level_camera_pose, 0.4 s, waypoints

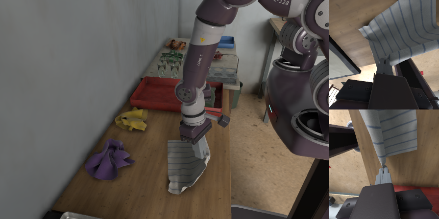R 129 509 740, 15 99 2, -98 15 12, 2. L 103 508 528, 19 98 -8, 64 -6 77, 3. Base. Camera 1419, -1 55 84, 100 2 0
R532627435515599502402515512002 L526627382519598492564494577003 B500500500

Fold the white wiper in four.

R524632432515599502401515508000 L520631379519598493549496587000
